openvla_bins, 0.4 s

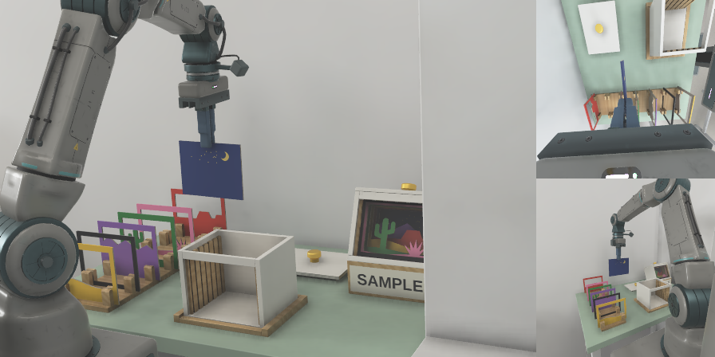R -118 -73 1573, 5 97 25, -47 24 -85, 2. Base. Camera 1420, -7 -97 -23

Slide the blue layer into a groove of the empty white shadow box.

156 144 60 130 127 132 1 128 128 128
